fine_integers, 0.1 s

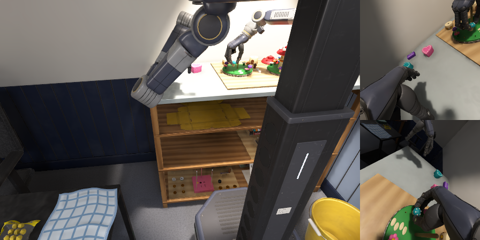R 533 -39 943, 0 0 -100, 6 100 0, 17, tips 15 29 125, 24 61 126, 6 60 125, -10 43 56, -22 42 51. L 407 234 975, 0 0 -100, -100 0 0, 96, tips 15 12 123, 21 -106 124, 4 -106 125, -13 -107 122, -28 -104 102. Base. Camera -532 367 1303, 83 -8 -55, -11 -99 -3
53309,-3940,94290,-942,-31362,49,1673,1494,2880,12460,2433,6061,12572,596,6045,12480,-1029,4255,5599,-2178,4160,5116,40707,23404,97533,22193,-22203,-25,9600,1504,1198,12309,2111,-10566,12423,401,-10620,12530,-1255,-10690,12154,-2815,-10437,10222,0,0,0

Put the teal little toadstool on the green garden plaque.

54321,-2086,93573,-405,-31460,-2,224,1750,4397,12045,2260,5168,12275,571,5614,12308,-1043,4223,5611,-2136,4147,5140,40700,23436,97455,22203,-22202,-7,9600,1504,1198,12309,2111,-10566,12424,401,-10620,12530,-1255,-10690,12154,-2815,-10436,10222,-3,-4,0
